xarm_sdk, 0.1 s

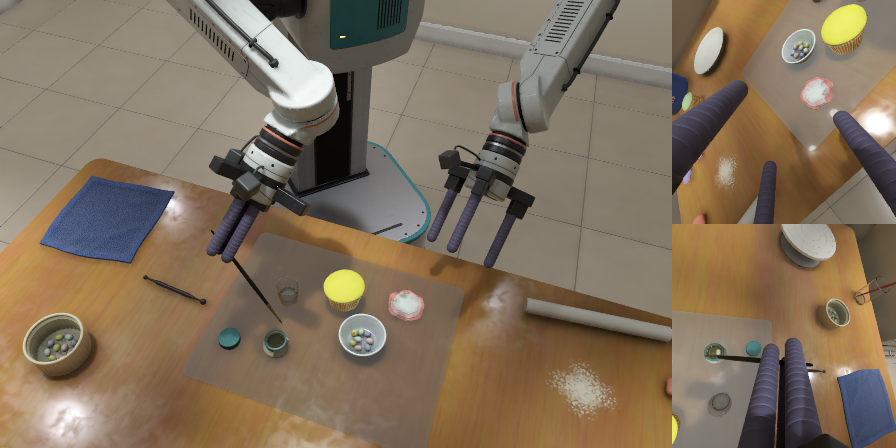R 604 -484 190, 28 -68 -68, 3 -70 71, 10. L 698 -129 119, 42 -64 -64, -90 -20 -38, 101. Camera 1114 -543 815, -59 28 -76, 42 91 1
right.set_servo_cartesian([604.3, -483.6, 190.2, 133.7, -10.1, 12.6])
right.set_gripper_position(71)
left.set_servo_cartesian([698.2, -129.4, 118.7, -149.4, -41.5, -98.7])
left.set_gripper_position(739)

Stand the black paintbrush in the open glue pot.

right.set_servo_cartesian([616.3, -496.3, 189.5, 132.8, -5.6, 17.5])
right.set_gripper_position(55)
left.set_servo_cartesian([698.4, -129.0, 118.6, -149.4, -41.5, -98.7])
